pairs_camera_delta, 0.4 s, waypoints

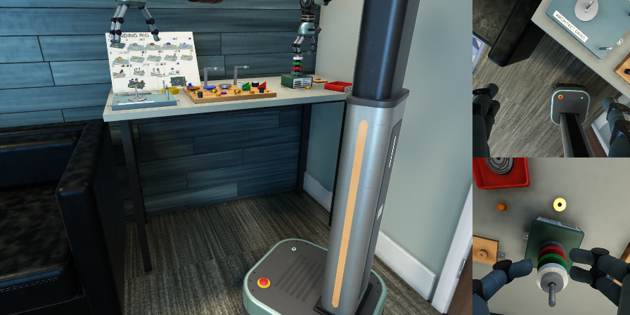R 330 -496 1455, -1 90 44, -81 25 -53, 40, tips 0 -29 130, 12 28 131, -12 28 130. L -310 -375 934, 1 92 39, 62 -32 72, 126, tips 0 75 145, 12 -74 147, -12 -74 147. Base. Camera 1124, -1 -92 -39

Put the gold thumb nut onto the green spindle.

R: position x=+17 y=+13 z=-25 rotation rx=-0.7 ry=+3.1 rz=+1.7 thumb thumb_x=+0 thumb_y=+0 thumb_z=+0 index index_x=+0 index_y=+0 index_z=+0 middle middle_x=+0 middle_y=+0 middle_z=+0 | L: position x=+1 y=+0 z=-1 | base forward=+0 left=+0 turn_left=+0.0
